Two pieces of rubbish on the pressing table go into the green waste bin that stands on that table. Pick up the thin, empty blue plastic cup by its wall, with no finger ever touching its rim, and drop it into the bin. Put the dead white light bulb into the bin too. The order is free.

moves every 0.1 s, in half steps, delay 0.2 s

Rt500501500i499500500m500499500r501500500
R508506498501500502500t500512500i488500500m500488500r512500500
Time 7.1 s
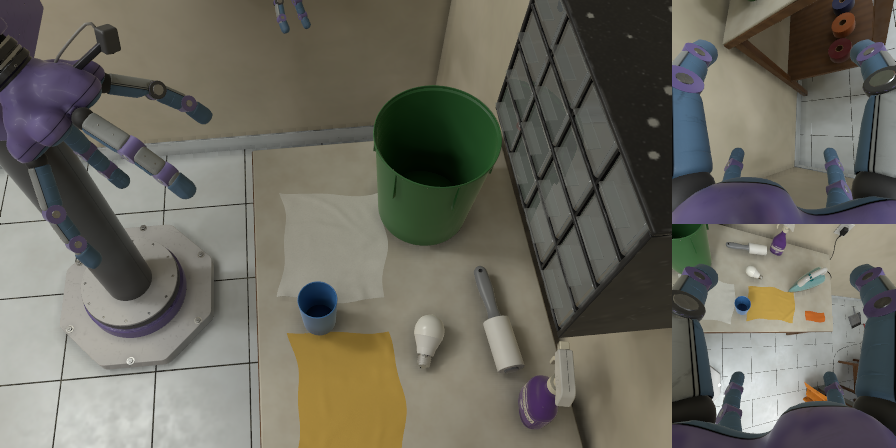C561 R436660349561575474447513416195t500390679i609500679m500609679r391500679 L482781557548557434421495439195t500610679i610500679m500390679r390500679

R522518495502498504500
R542538489503496510500t500510499i489500499m500489499r511500499
R564558484509492516500t500506499i490500499m500490499r510500499
R575570483512488518500t500505500i489500500m500489500r511500500
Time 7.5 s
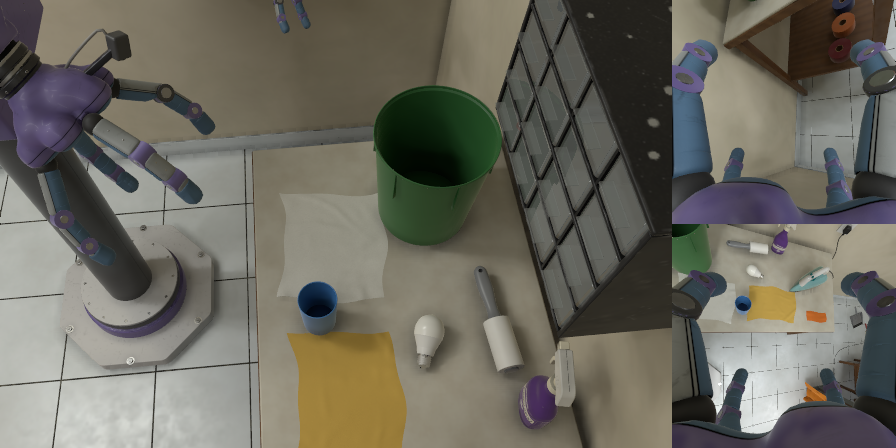C561 R441664348559577476448513415174t500403679i597500679m500597679r403500679 L482781557548557434421495439195t500610679i610500679m500390679r390500679

R581580482517486518500t500506500i488500500m500488500r512500500
R581582482518484517500t500507500i487500500m500487500r513500500
R579582483524484515500t500508500i488500500m500488500r512500500
R578582481526484511500t500508500i488500500m500488500r512500500
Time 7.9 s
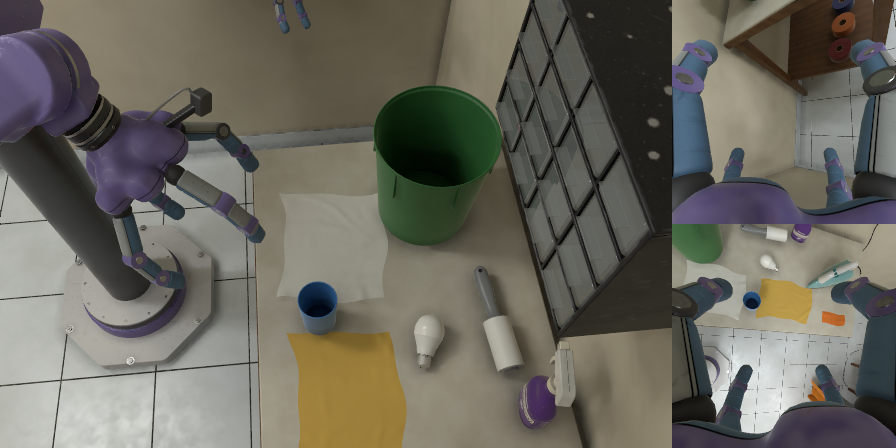C561 R457681344548587490455515412152t500411679i582500679m500582679r418500679 L482781557548558434421495439195t500610679i610500679m500390679r390500679

R578582476528486505500t500509500i488500500m500488500r512500500
R575578475528488501500t500509500i488500500m500488500r512500500
R572576473526490497500t500510500i488500500m500488500r512500500
R569576468524492494500t500510500i488500500m500488500r512500500
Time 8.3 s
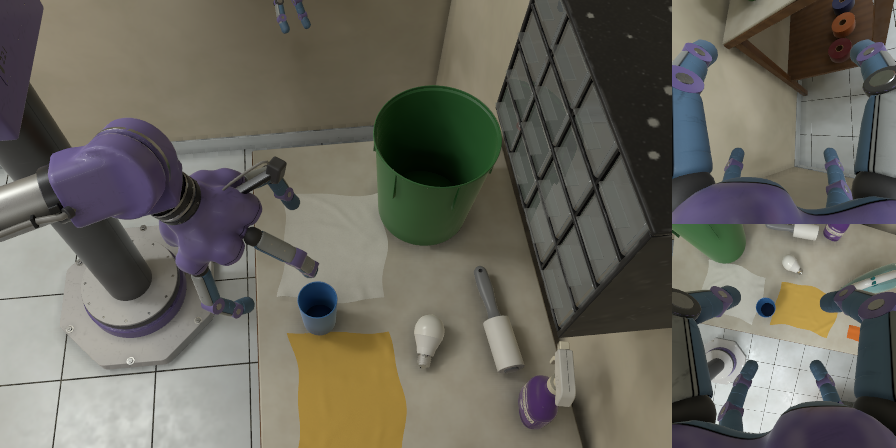C561 R473699340542590513463530412126t500422679i568500679m500568679r432500679 L482781557548558434421495439195t500610679i610500679m500390679r390500679

R563576469522494490500t500511500i488500500m500488500r512500500
R557580472519496490500t500512500i488500500m500488500r512500500
R552582474518496488500t500512500i495500500m500495500r505500500
R547582482515498485500t500512500i495500500m500495500r505500500
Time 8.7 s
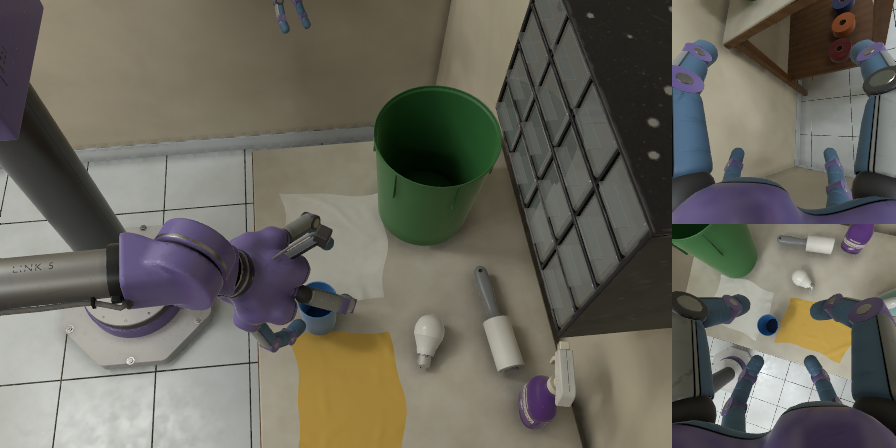C561 R486715335545584530469546417098t500436679i553500679m500553679r447500679 L482781557548558434421495439195t500610679i610500679m500390679r390500679

R541580487513498482500t500512500
R534574491513500477500t500502500i493500499m500493499r507500499
R528566492511504474500t500509497i483500495m500483495r517500495
R522558490510508472500t500504499i496500499m500496499r504500499
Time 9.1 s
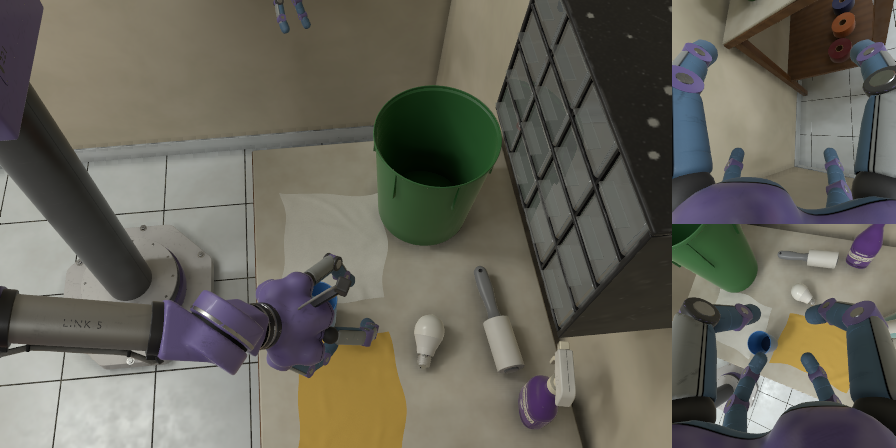C561 R495732332554574540477558422079t500449679i548500679m500548679r452500679 L482781557548558434421495439195t500610679i610500679m500390679r390500679

R517546489508514473500t500502501i506500502m500506502r494500502
R513536486506518474500i510500503m500510503r490500503
R511528487505518472500
R510528485505522475500
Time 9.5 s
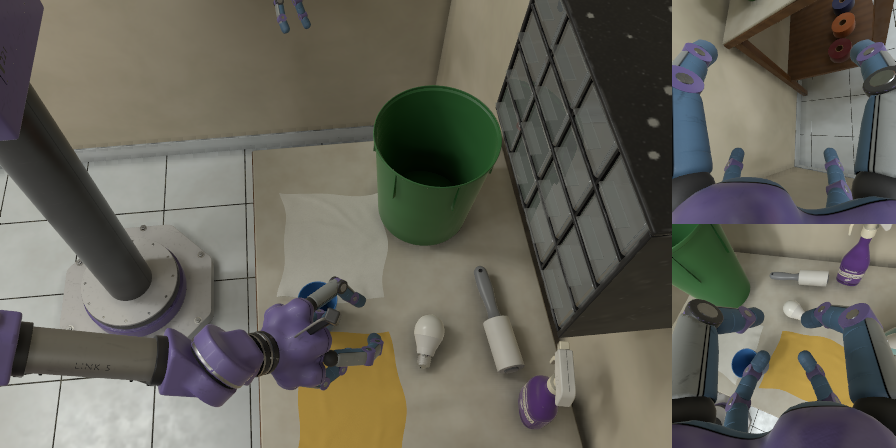C561 R499742329570560538482567428075t500452679i547500679m500547679r453500679 L482781557548557434421495439195t500610679i610500679m500390679r390500679

R505528484505530475500
R500524484505536475500
R500516491505534479500
R501512497502528487500
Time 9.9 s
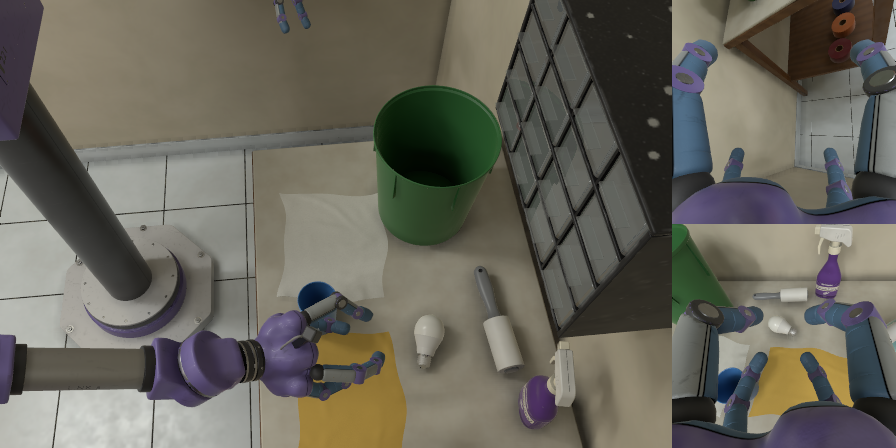C561 R501747325586544524481572434077t500451679i548500679m500548679r452500679 L482781557548557434421495439195t500610679i610500679m500390679r390500679

R499512503503524494500
R500514504504524495500
R505516509505526497500
R508518519506528499500
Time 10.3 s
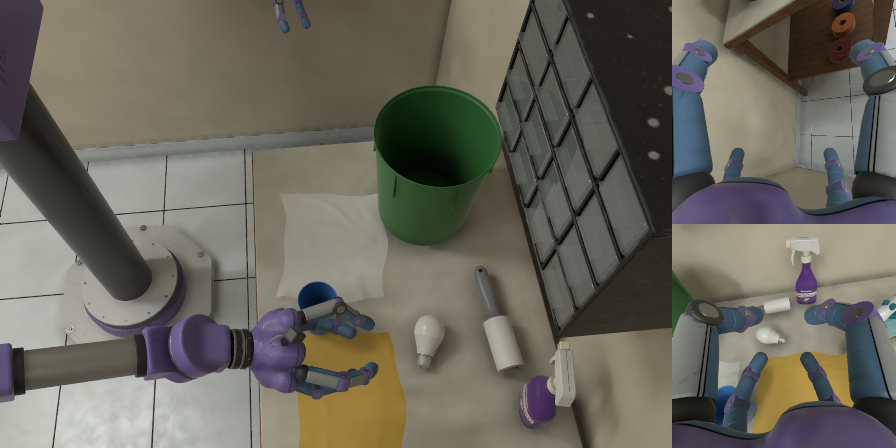C561 R501749324592538508474575440077t500451679i548500679m500548679r452500679 L482781557548557434421495439195t500610679i610500679m500390679r390500679

R511518524506530503500
R518514525506528506500
R522512524506524508500
R529514528507522510500
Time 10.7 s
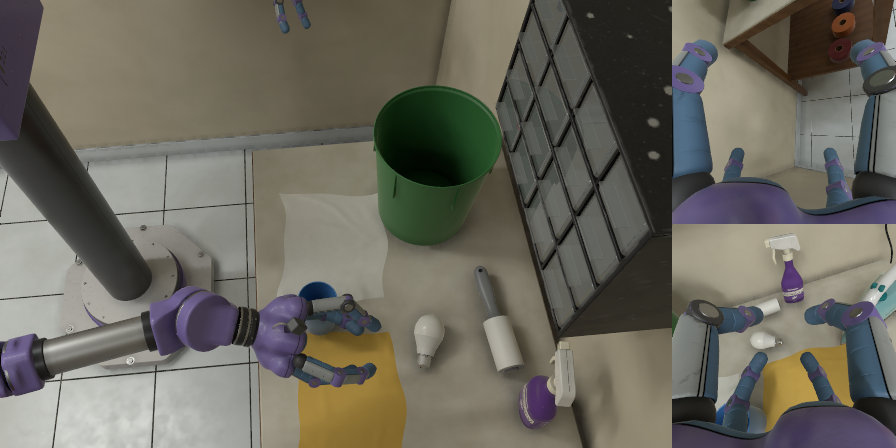C561 R503753328591540491461577450077t500451679i549500679m500548679r452500679 L482781557548557434421495439195t500610679i610500679m500390679r390500679

R534518529507520512500
R538522532506518515500
R544528535506518520500
R549536540506518524500
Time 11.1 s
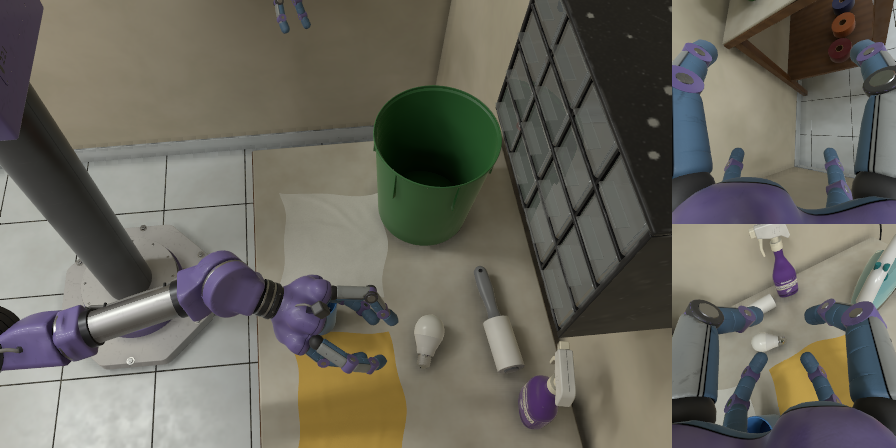C561 R510757334585549481447575460077t500451679i549500679m500548679r452500679 L482781557548558434421495439195t500610679i610500679m500390679r390500679

R552540547505516527500
R554550555504516532500
R556560566502516538500
R546560568497514538500
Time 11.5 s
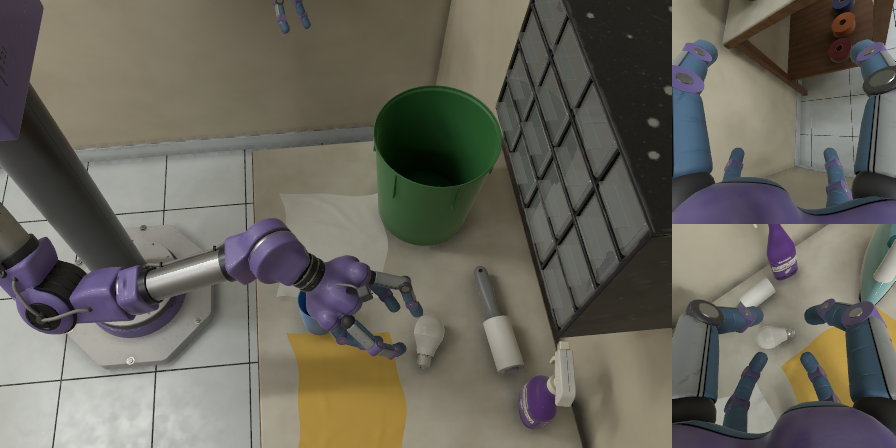C561 R520766343571566474429564471077t500451679i549500679m500548679r452500679 L482781557548558434421495439195t500610679i610500679m500390679r390500679

R531552563496510534500
R517538545494508526500
R509526529495504516500
R503514514498502508500
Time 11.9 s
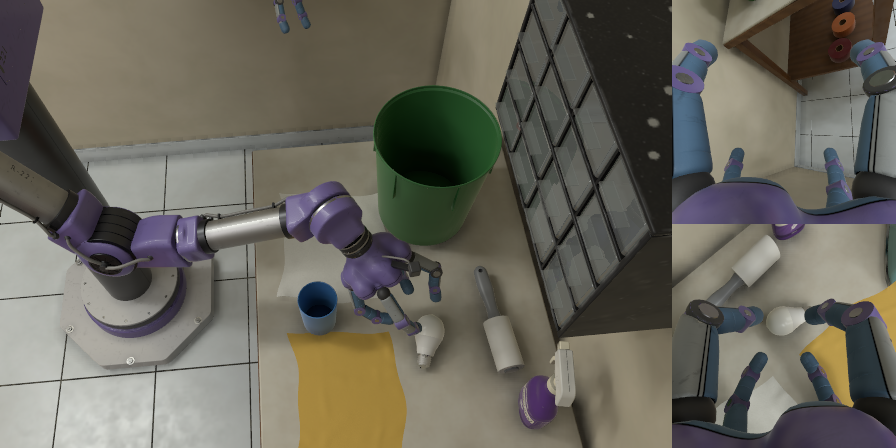C561 R527778357550580468414544475077t500451679i549500679m500548679r452500679 L482781557548558434421495439195t500610679i610500679m500390679r390500679

hold
R500500500
hold
hold
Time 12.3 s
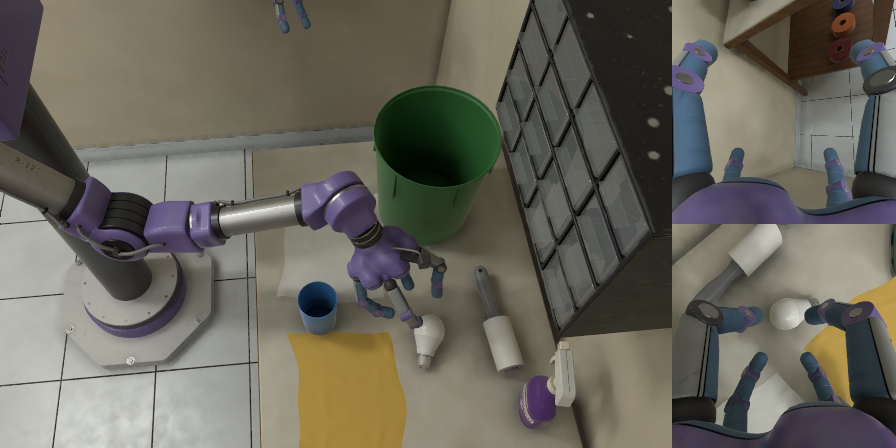C561 R528779358547582467412541476077t500451679i549500679m500548679r452500679 L482781557548557434421495439195t500610679i610500679m500390679r390500679

R503506496
R508514494
R516530487
R524542481
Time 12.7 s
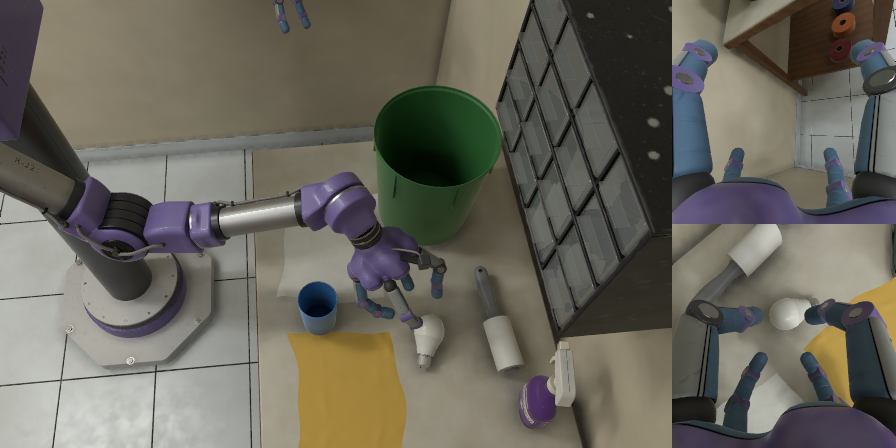C561 R528781358547582467412541476077t500451679i549500679m500548679r452500679 L482781557548557434421495439195t500610679i610500679m500390679r390500679

R525548480
R525548480
R520542482
R517534484
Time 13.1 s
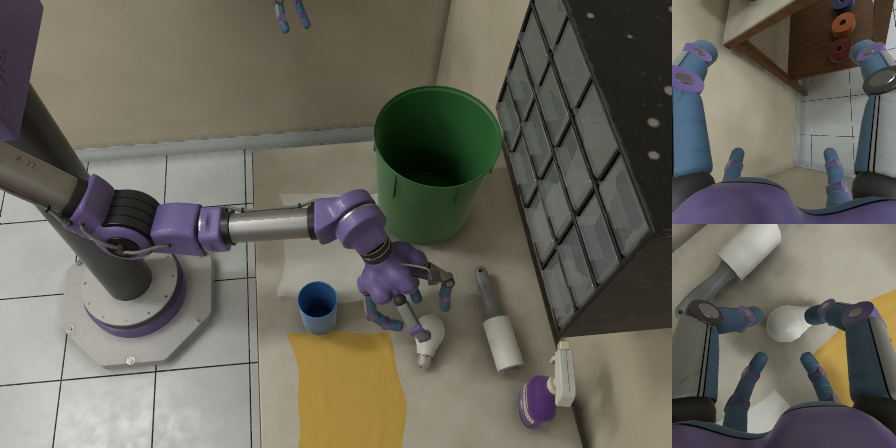C561 R534790354547582467412541476077t500451679i549500679m500548679r452500679 L482781557548557434421495439195t500610679i610500679m500390679r390500679

R510524490
R508514494
R503506496
hold
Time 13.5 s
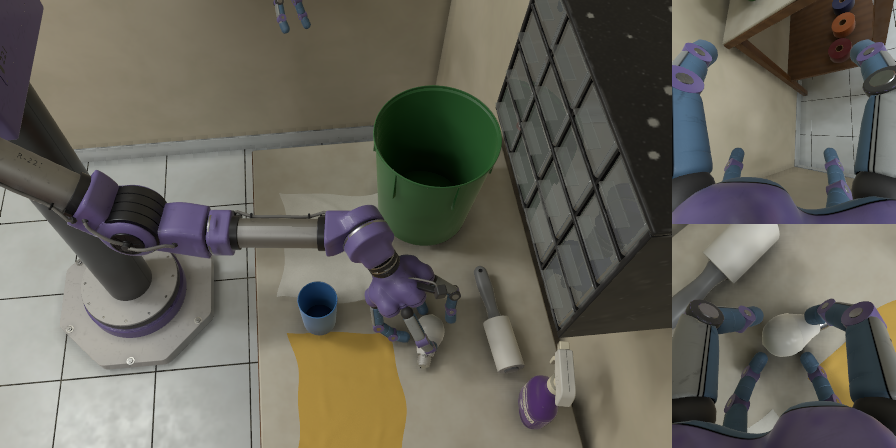C561 R536796351547582467412541476077t500451679i549500679m500548679r452500679 L482781557548557434421495439195t500610679i610500679m500390679r390500679

R500502500
hold
Rt500504500i496500500m500496500r504500500
R500502500t500503499i496500499m500496499r504500499
R504502498t500503500i498500500m500498500r502500500
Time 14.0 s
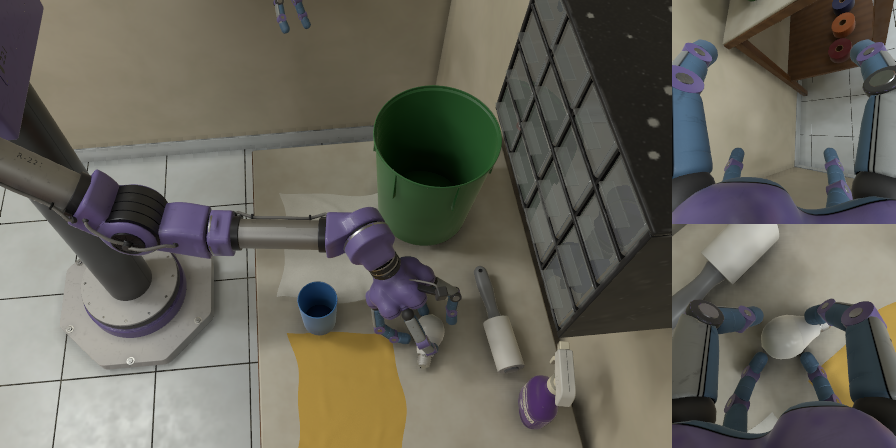C561 R536796351547582467412541476077t500451679i548500679m500548679r452500679 L482781557548557434421495439195t500610679i610500679m500390679r390500679

R505504497t500502499i497500499m500497499r503500499
R504504495t500505499i493500498m500493498r507500498
R504506495t500506498i491500497m500491497r509500497
R505506497i492501498m500493498r507500498
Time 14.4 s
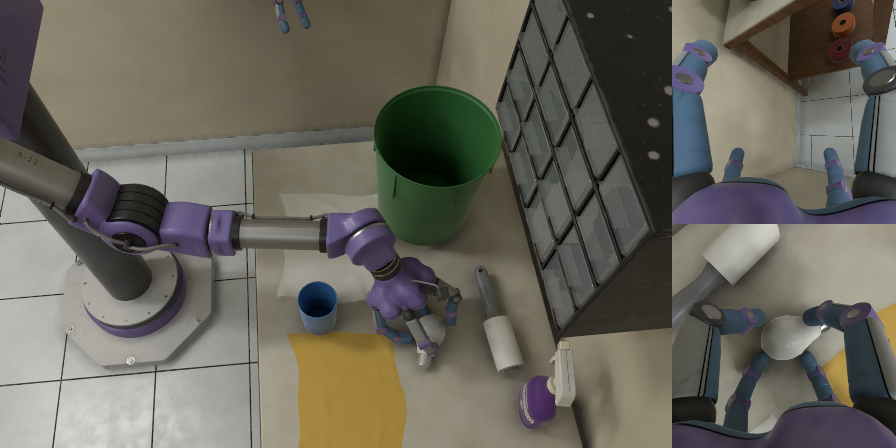C561 R537797351547582467412541476069t500455678i545500678m500544678r456500678 L482781557548557434421495439195t500610679i610500679m500390679r390500679

R504506500t500497501i501501501m500504502r496500502
Rt500496502i501501502m500506503r494500503
R500504500i501502502m500507503
Rt500502501i501502501m500498501r502500501
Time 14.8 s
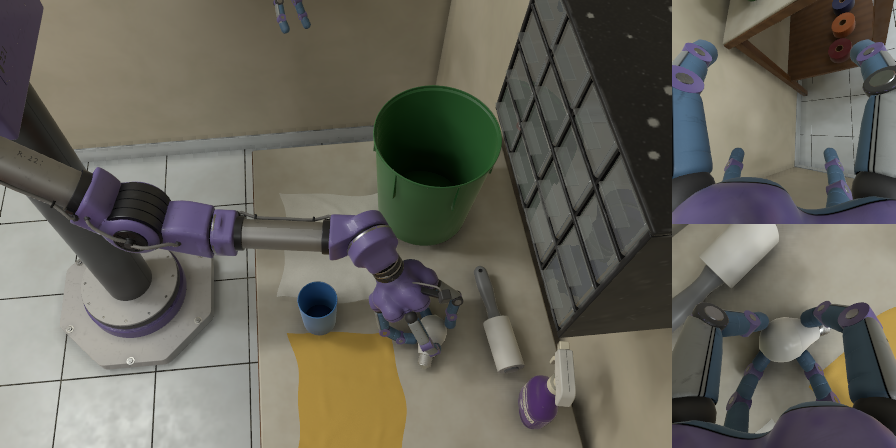C561 R538797350547582467412541476063t500458678i544499678m500541678r459500678 L482781557548557434421495439195t500610679i610500679m500390679r390500679

Rt500505500m500496500r505500500
Rt500505500i500501499m500495500
Rt500505500m500494500r506500500
Rt500501500m500495500r505500500
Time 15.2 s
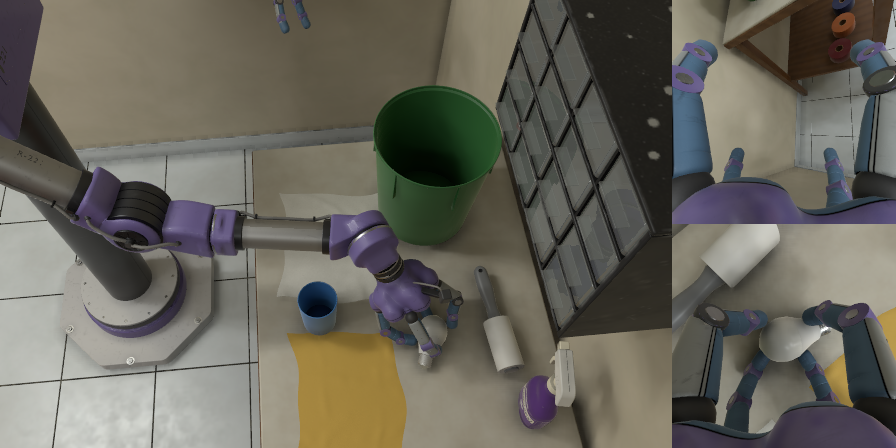C561 R538797350547582467412541476061t500460679i546499680m500540679r460500679 L482781557548557434421495439195t500610679i610500679m500390679r390500679

Rt500501500m500499500r501500500
Rt500504498i494501498m500495497r504500497
Rt500508497i489501497m500491496r509500496
hold
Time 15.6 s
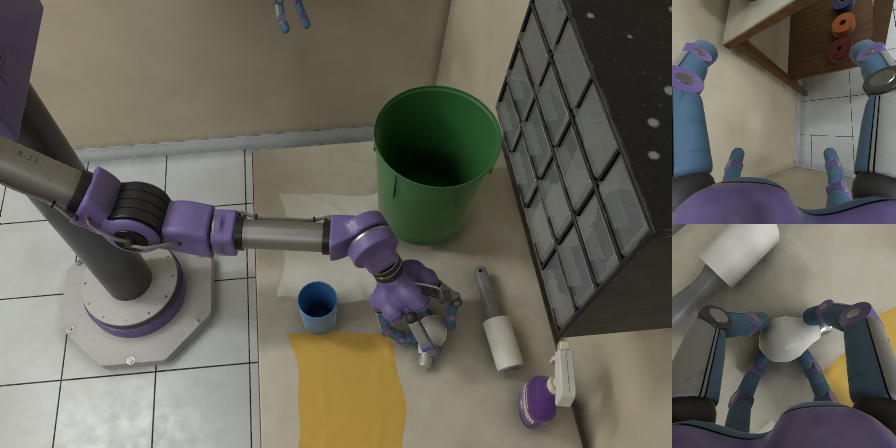C561 R538798350547582467412541476057t500461679i546499679m500538679r463500679 L482781557548557434421495439195t500610679i610500679m500390679r390500679

hold
R500486500m500491497
R499470503
R498444505
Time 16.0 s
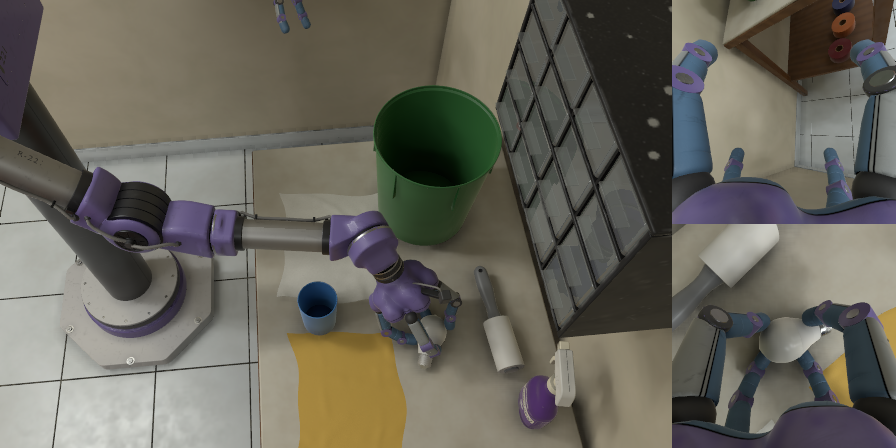C561 R538797350547582467412541476055t500462679i545500679m500537679r463500678 L482781557548557434421495439195t500610679i610500679m500390679r390500679

R498422508498500501500
R499404512497500499500
R500396516497498499500
R500394521497498499500
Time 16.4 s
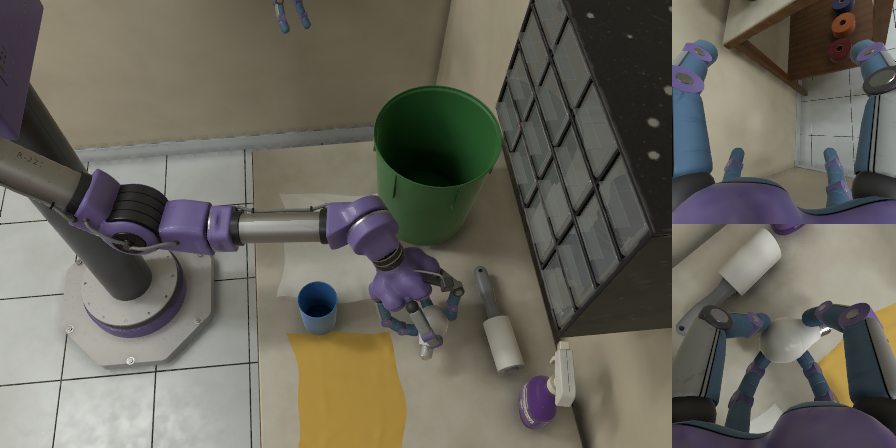C561 R538782352548581466412541475055t500462679i545500679m500537679r463500678 L482781557548557434421495439195t500610679i610500679m500390679r390500679

R499394523497496499500
R500396530498494501500
R497396533502492504500
R498398542503490505500i491500498m502491497
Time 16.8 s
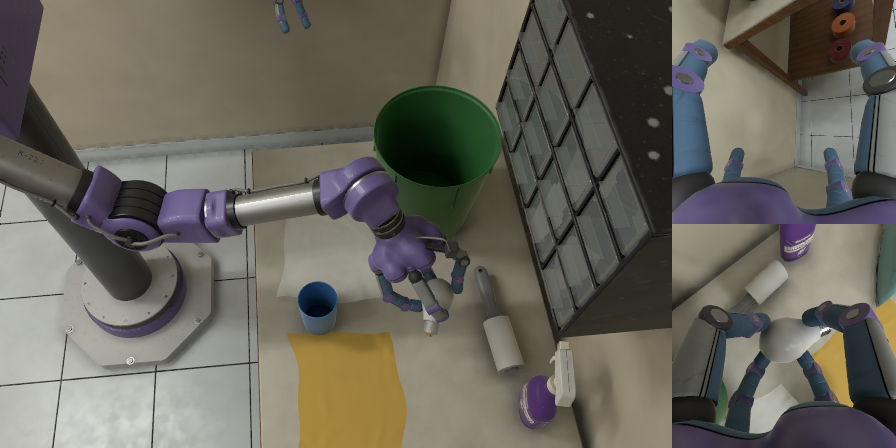C561 R537760357549580466413541472055t500462679i545500679m500537679r463500678 L482781557548557434421495439195t500610679i610500679m500390679r390500679

R496402548506486506500
R496408556506482508500
R496414564508480507500
R494422574508478507500
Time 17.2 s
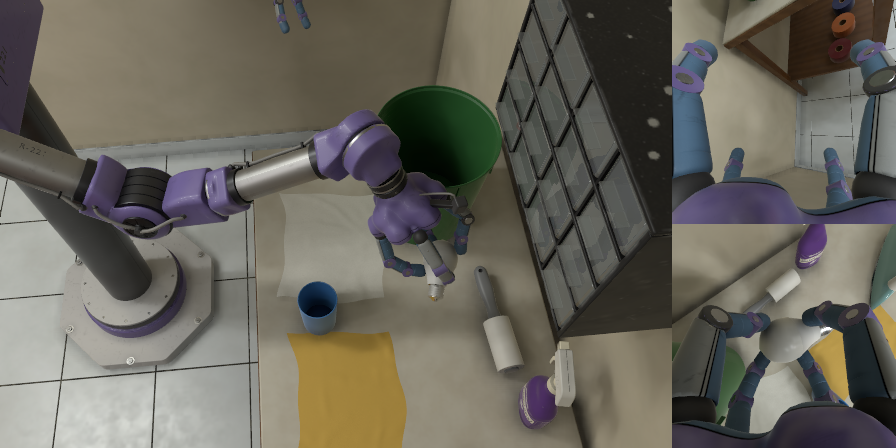C561 R536739367549583474415539464055t500462679i545500679m500538679r464500678 L482781557548557434421495439195t500610679i610500679m500390679r390500679

R496430582508476507500
R498442590507476505500
R502456597506478503500i491500497r507498498
R504470600505482502500
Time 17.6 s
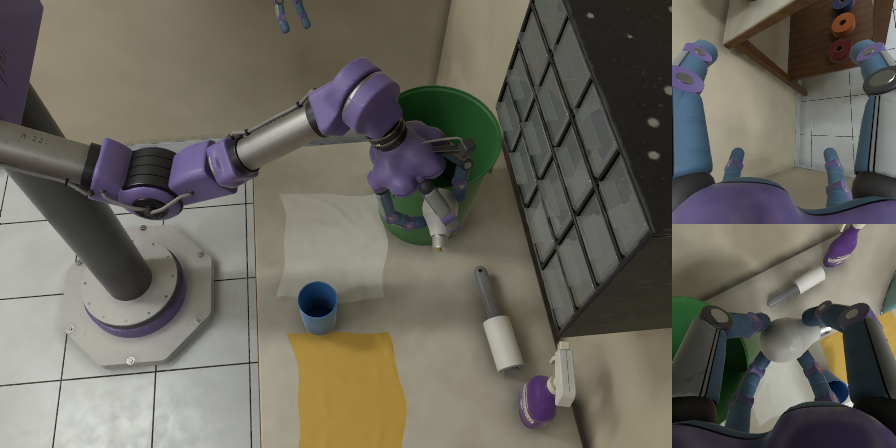C561 R535724384549586487420538453055t500462679i545500679m500538679r464500678 L482781557548558434421495439195t500610679i610500679m500390679r390500679

R506482604504486500500
R506492604504490500500
R505500602505492497500
R504506588504494495500
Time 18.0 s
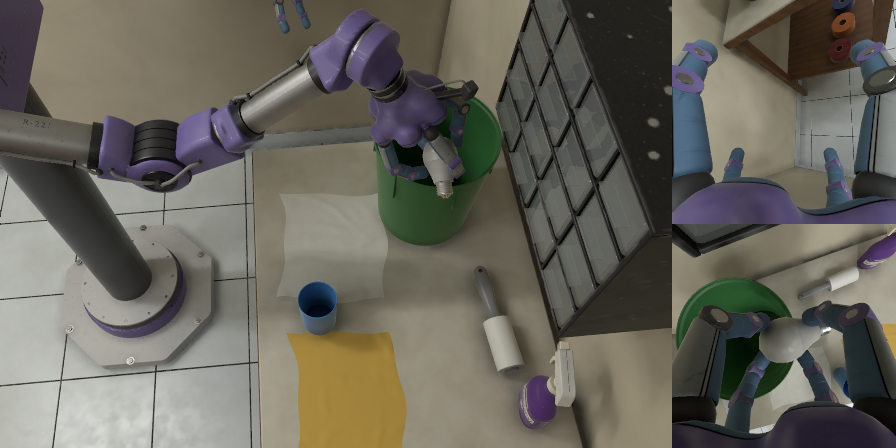C561 R536720407549587495426539445055t500462679i545499679m500537679r463500679 L482781557548558434421495439195t500610679i610500679m500390679r390500679

R503508573503496496500
R502506551
R502504533
R500502513501500497500
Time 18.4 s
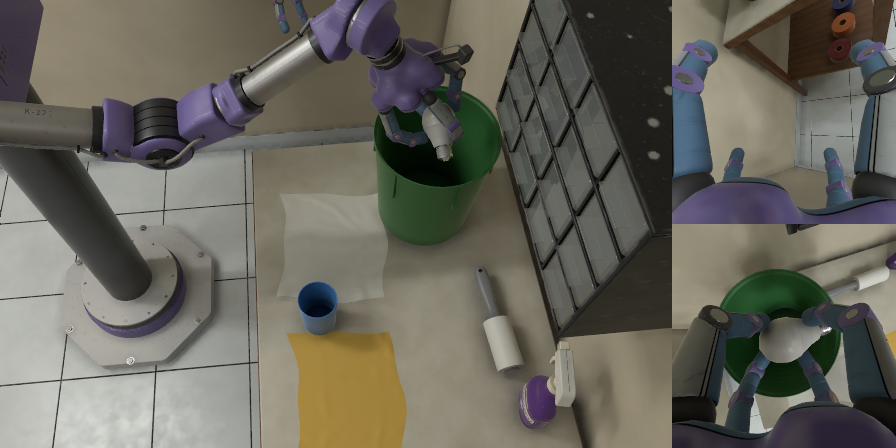C561 R537722423551586498428541444055t500462679i545499679m500537679r463500679 L482781557548558434421495439195t500610679i610500679m500390679r390500679

R500500504
hold
hold
R503510501501500502500
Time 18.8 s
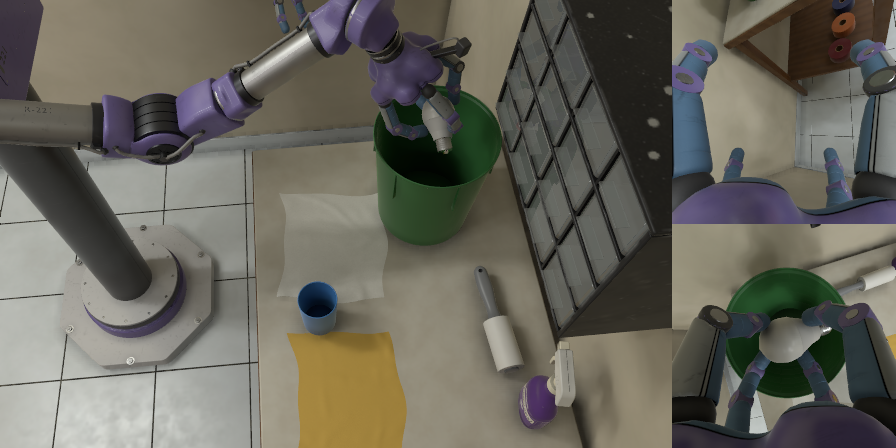C561 R538722425552585498429542444055t500462679i545499679m500537679r463500679 L482781557548557434421495439195t500610679i610500679m500390679r390500679

R507522501501502502500
R513538502500504504500
R517554502500506504500
R520566503500508504500
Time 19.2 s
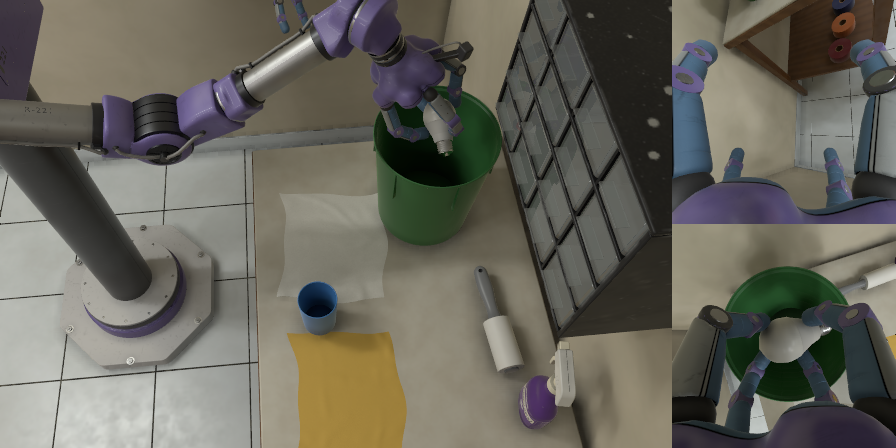C561 R539726425550586498427541445055t500462679i545499679m500537679r463500679 L482781557548557434421495439195t500610679i610500679m500390679r390500679

R519574501501508506500
R519576501500508504500
R518576499500508504500
R514578501502508504500
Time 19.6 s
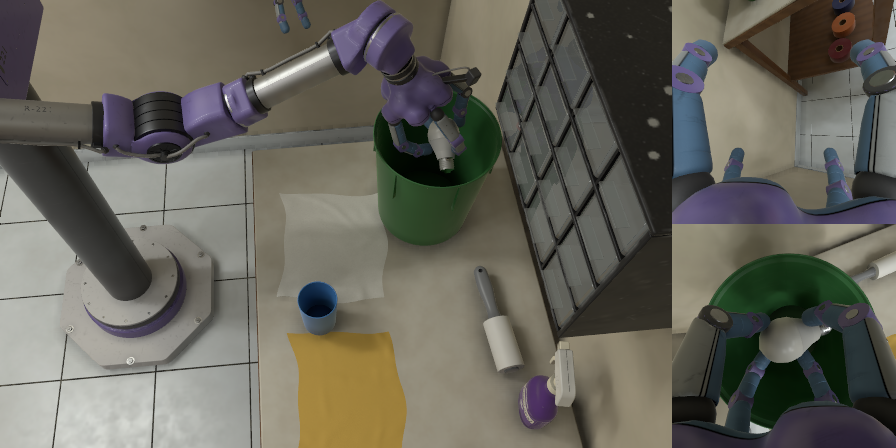C561 R543742425546589495422538450055t500462679i545499679m500537679r463500679 L482781557548557434421495439195t500610679i610500679m500390679r390500679

R513578500501506502500
R511580499501506502500
R508578498500506500500i490501497m502491497
R507576496500506500500
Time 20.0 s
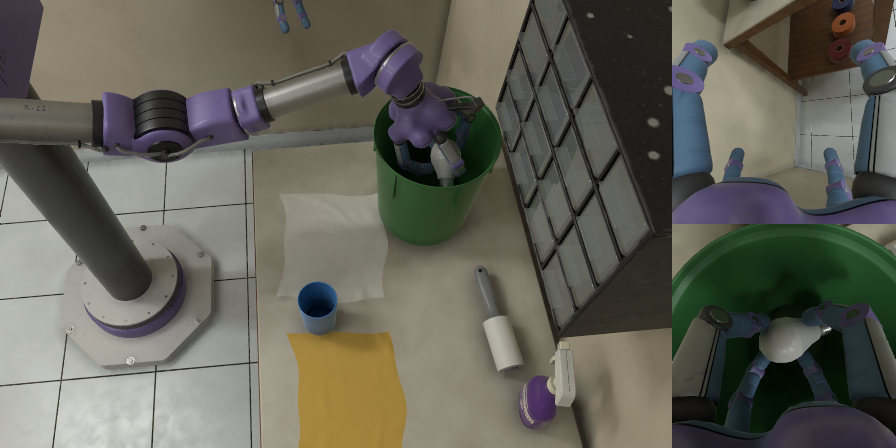C561 R546759425543590494419536454055t500462679i545499679m500537679r463500679 L482781557548557434421495439195t500610679i610500679m500390679r390500679

R504572495500506500500
R503558496500504500500
R499548498500504500500
R501532497
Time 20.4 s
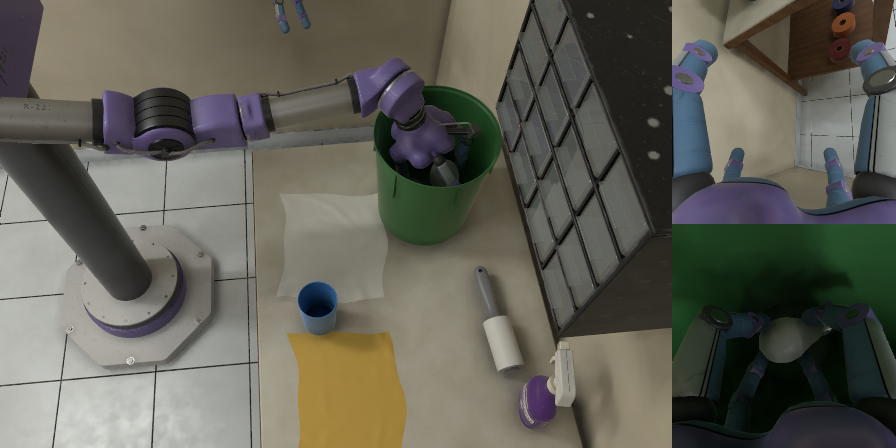C561 R547774424542590492417535458055t500462679i545500679m500537679r463500679 L482781557548557434421495439195t500610679i610500679m500390679r390500679

R499522498
hold
R500502500
hold
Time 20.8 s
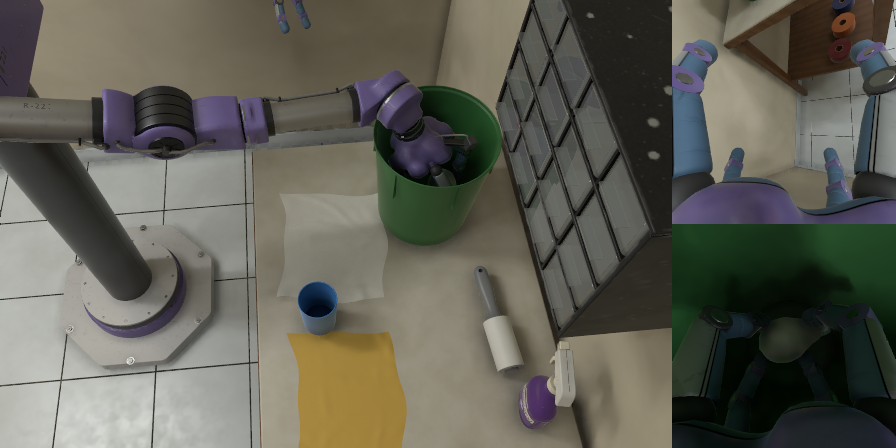C561 R546779424542590491416535459055t500462679i545500679m500537679r463500679 L482781557548557434421495439195t500610679i610500679m500390679r390500679

hold
Rt500505498i492501497m502493497r505499498
R500500500t500502499i497500499m501498499r502500499
Rt500499500i501500500m500501500r499500500
Rt500497500i503500500m500503500r497500500
Rt500495500i505500500m500505500r495500500
Rt500485500i513500500m500515500r484500500
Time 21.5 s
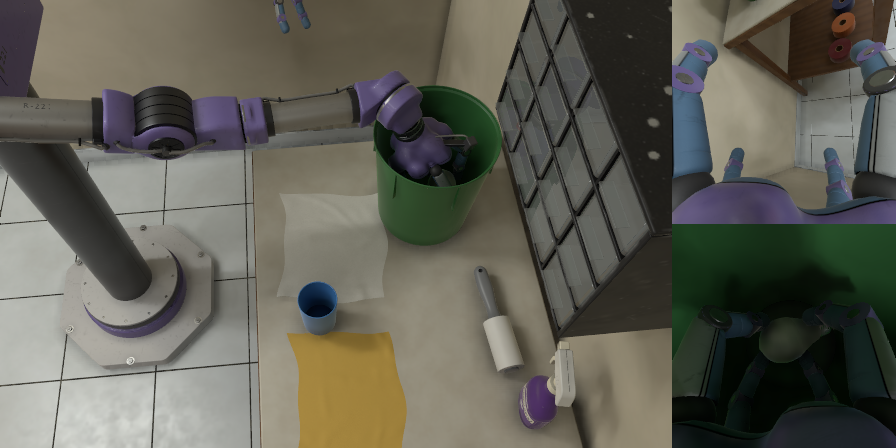C561 R547779424542590492416536459059t500461679i546500679m500539679r462500679 L482781557548557434421495439195t500610679i610500679m500390679r390500679

Rt500488500i508500500m500513500r487500500
Ri502500500m500509500
hold
hold
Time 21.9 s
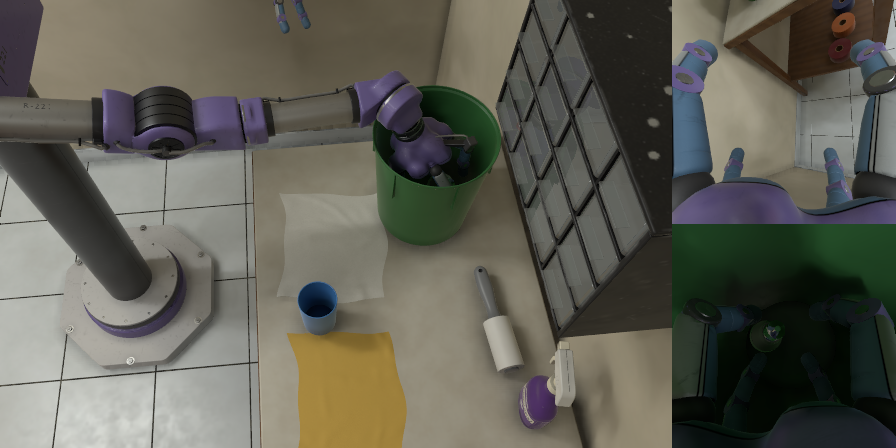C561 R547779424542590491416536459085t500447679i556500679m500552679r448500679 L482781557548557434421495439195t500610679i610500679m500390679r390500679

R500498500
R500488500
R501474502
R499452503500496500500
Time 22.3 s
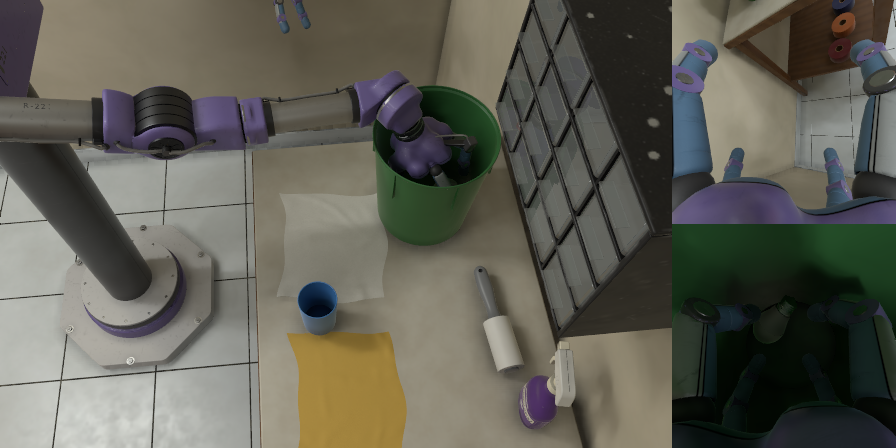C561 R547778424543590492416536459086t500447679i553500679m500553679r448500679 L482781557548557434421495439195t500610679i610500679m500390679r390500679

R497432504500494500500
R495414503499494498500
R493404504499492498500
R488400504499492498500
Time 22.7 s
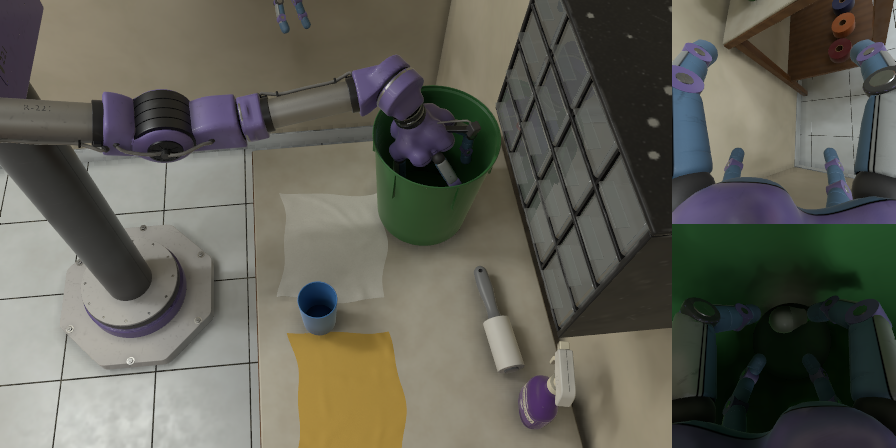C561 R546764425544590493418536456086t500447679i553500679m500553679r447500679 L482781557548557434421495439195t500610679i610500679m500390679r390500679

R485402501501492497500
R480402501500490496500
R478404498499490494500
R477406499499490494500m500499500
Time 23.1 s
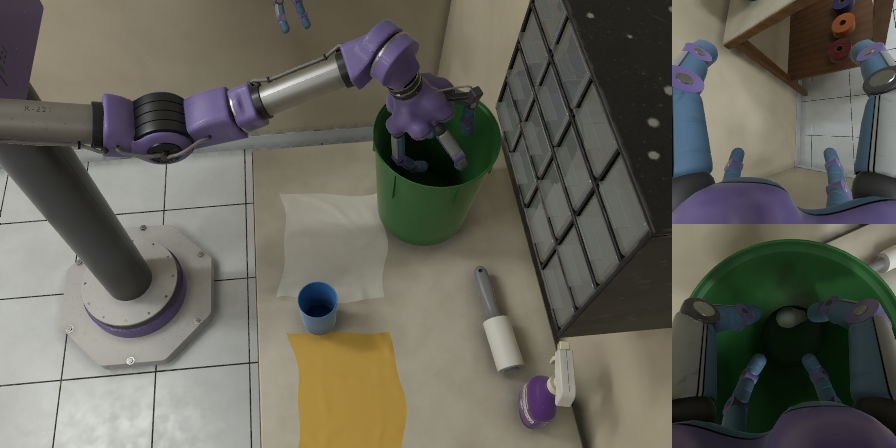C561 R543743425547588496422539450086t500447679i553500679m500553679r447500679 L482781557548557434421495439195t500610679i610500679m500390679r390500679

R474410498497490495500
R476422497498492496500
R478438496500496496500
R484458495503498496500
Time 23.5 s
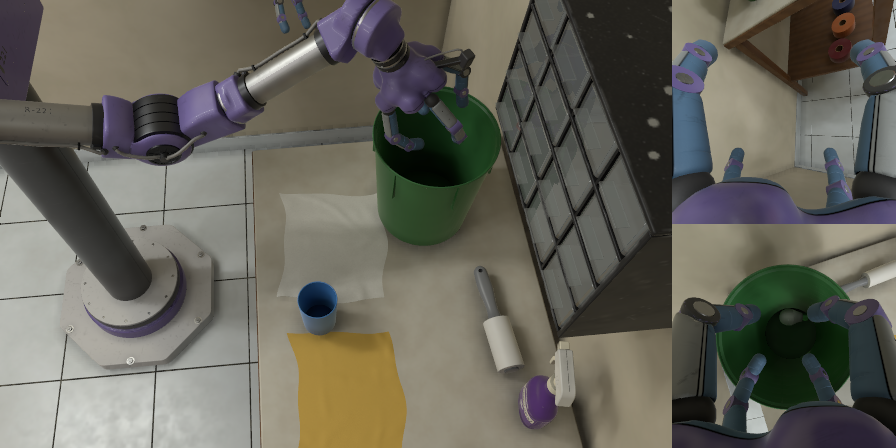C561 R538724425551586498428542445086t500447679i553500679m500553679r447500679 L482781557548557434421495439195t500610679i610500679m500390679r390500679

R489476497504500498500
R495490498
hold
hold
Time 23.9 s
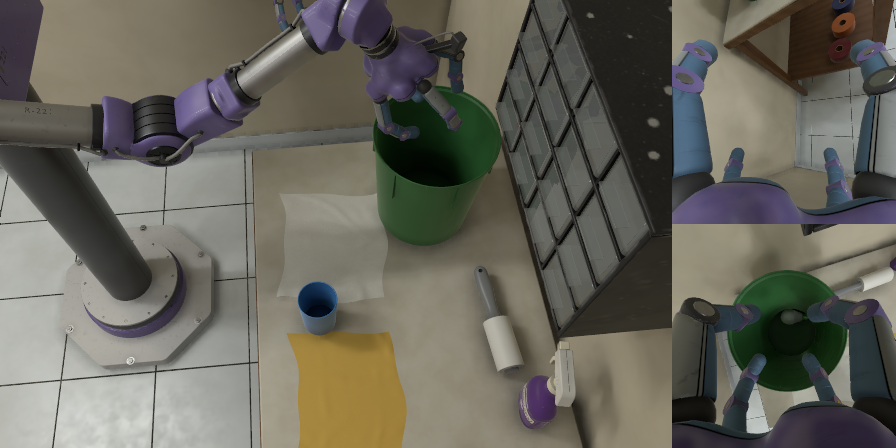C561 R535717424553585500429544445086t500447679i553500679m500552679r447500679 L482781557548557434421495439195t500610679i610500679m500390679r390500679

hold
Rm500501500r499500500
Rt500492502i512500503m500509502r486500503
Rt500476505i538500503m500527504r457500503
Rt500458503i574500489m500544502r435500494
Rt500454498i568500483m500545498r427500479
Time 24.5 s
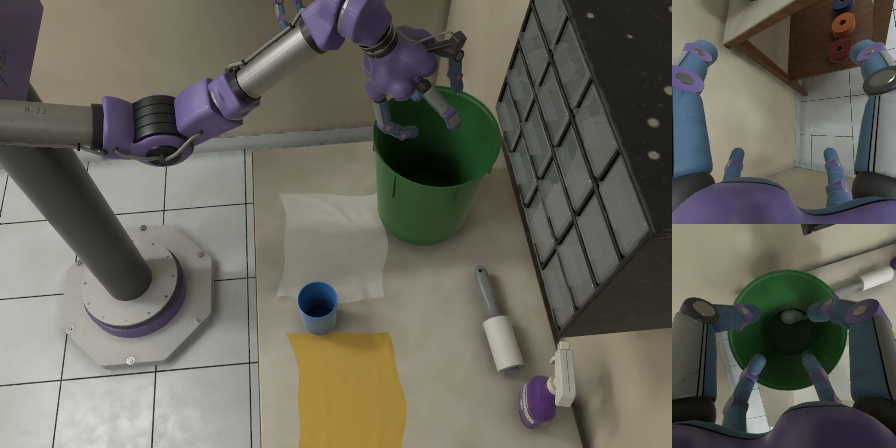C561 R535717424553585500429544445096t500442680i560500681m500558680r439500681 L482781557548557434421495439195t500610679i610500679m500390679r390500679

Rt500469495i552500477m500532495r456500483
Rt500487496i524500485r478500487
Rt500495498i513500490r488500490
hold
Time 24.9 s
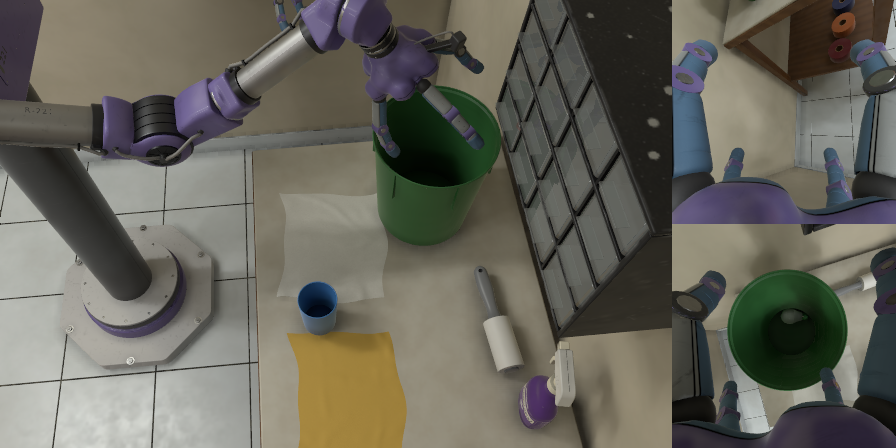C561 R535717424553585500429544445194t500393680i638500664m500607680r365500666 L482781557548557434421495439195t500610679i610500679m500390679r390500679

hold
R493498490504506503500t500507500m500494500
R483498477506514503500t500514500m500487500
R471498459512526505500m500488500
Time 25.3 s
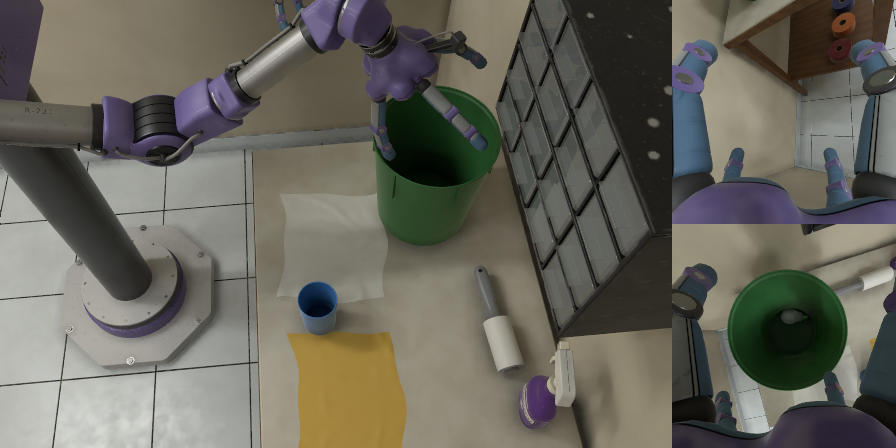C561 R535717424553585500429544445195t500390679i646500658m500609679r355500658 L482781557548557434421495439195t500610679i610500679m500390679r390500679

R462500446520538507500t500509500m500489500
R456504435526544506500t500505500m500488500
R455514433530546505500t500505500m500488500
R458522434530548502500t500506500m500488500
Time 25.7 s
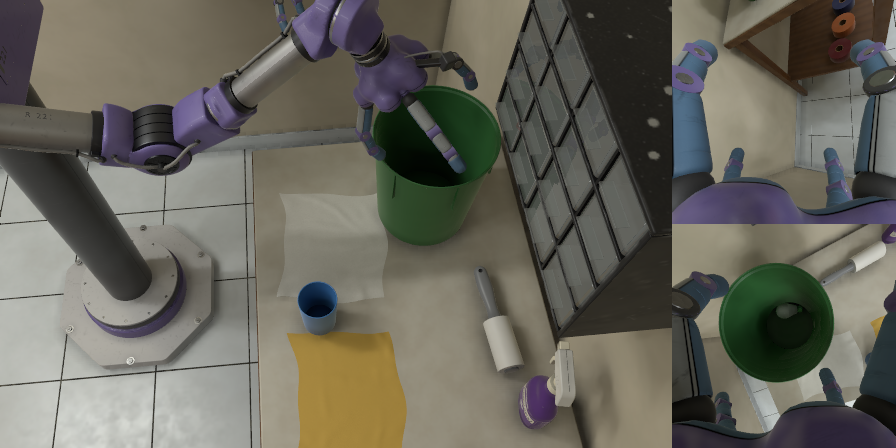C561 R528717415550587499418547468169t500405679i646500658m500594679r354500658 L482781557548557434421495439195t500610679i610500679m500390679r390500679

R459526436530548502500t500507500m500488500
R458532439532548501500t500508500m500488500
R457536441531548499500t500508500m500488500
R456542444531548499500t500508500m500488500
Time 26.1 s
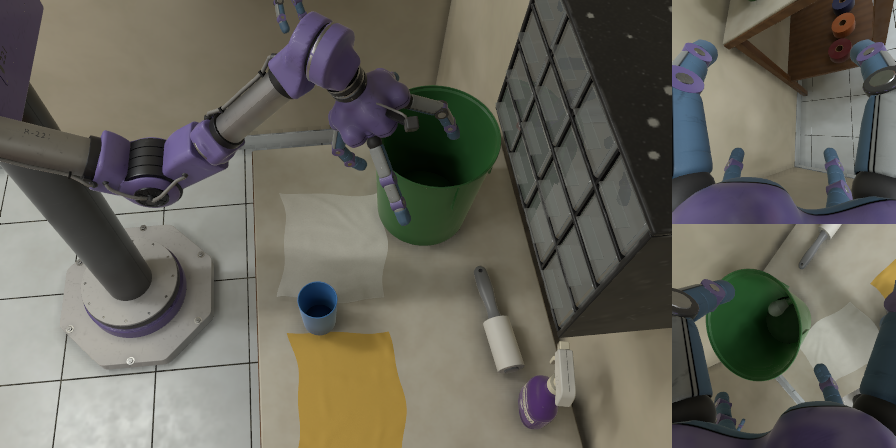C561 R519722401550587501413549509145t500413679i646500658m500579679r354500658 L482781557548557434421495439195t500610679i610500679m500390679r390500679

R456546448530546500500t500508500m500488500
R453548450530546502500t500509500m500488500
R449550452530548502500t500509500m500490500
R448552453530548500500t500511500m500495500
